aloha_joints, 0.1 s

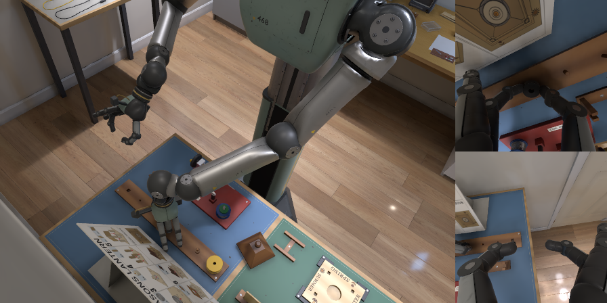R joints -15 47 -20 124 -2 -57 145, 498 -295 991, 70 -6 -71, -8 -100 0, 43, tips 0 -31 129, 23 102 129, 0 29 130, -23 102 129. L joints 32 -10 -28 47 -33 -77 121, 552 -30 832, 0 0 -100, -50 -86 0, 23, tips 0 22 144, 23 -89 140, 0 -19 146, -23 -87 140. Torso joints 925. Base. Camera 849 352 1847, -51 -33 -79, -64 77 9
[0.557, -0.173, -0.488, 0.812, -0.580, -1.344, 2.116, 0.19, 0.000, 0.022, 0.144, 0.023, -0.089, 0.140, 0.000, -0.019, 0.146, -0.023, -0.087, 0.140, -0.257, 0.824, -0.347, 2.163, -0.038, -0.990, 2.535, 0.34, 0.000, -0.031, 0.129, 0.023, 0.102, 0.129, 0.000, 0.029, 0.130, -0.023, 0.102, 0.129, 0.925, 0.000, 0.000, 0.000]

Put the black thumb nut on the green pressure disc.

[0.542, -0.173, -0.461, 0.862, -0.603, -1.389, 2.122, 0.07, 0.000, 0.003, 0.137, 0.023, -0.089, 0.141, 0.000, 0.008, 0.134, -0.023, -0.080, 0.144, -0.257, 0.824, -0.348, 2.164, -0.036, -0.990, 2.534, 0.34, 0.000, -0.032, 0.129, 0.023, 0.102, 0.129, 0.000, 0.029, 0.131, -0.023, 0.102, 0.129, 0.925, 0.000, 0.000, 0.000]
